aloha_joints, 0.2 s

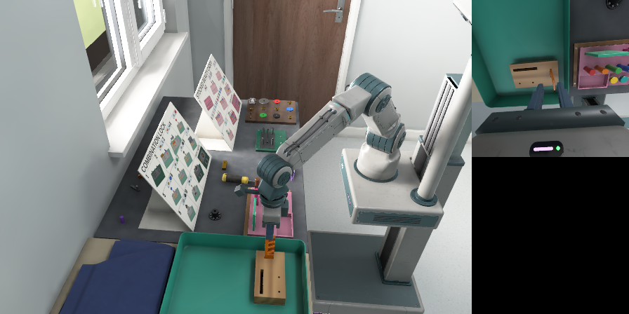R joints -57 39 -15 76 11 66 40, 465 444 162, 0 1 -100, 1 -100 -1, 27. Torso joints 469. Base. Camera 492 1189 1005, 7 -79 -61, -100 -9 0
[-0.991, 0.679, -0.265, 1.326, 0.185, 1.151, 0.699, 0.25, 0.469, 0.000, 0.000, 0.000]

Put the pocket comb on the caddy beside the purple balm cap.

[-0.990, 0.679, -0.264, 1.327, 0.185, 1.151, 0.697, 0.25, 0.469, 0.000, 0.000, 0.000]
